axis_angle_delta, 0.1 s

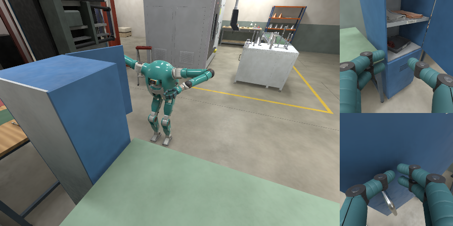R 447 -232 1159, 68 55 -49, 63 -78 0, 3, tips 0 -11 145, 12 9 146, -12 9 146. L 470 288 1067, 79 -57 -22, -59 -81 0, 36, tips 0 27 145, 12 -26 147, -12 -26 147. Base. Camera 1544 779 1706, -75 -32 -57, -40 92 2

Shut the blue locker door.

right position: 0.9 2.5 -0.1; rotation: 0.00 0.00 -1.00 2.0; gripper: 0.3; thumb: 0.0 0.0 0.0; index: 0.0 0.1 0.0; middle: 0.0 0.1 0.0
left position: 0.0 0.0 0.0; gripper: 3.6; thumb: 0.0 0.0 0.0; index: 0.0 0.0 0.0; middle: 0.0 0.0 0.0
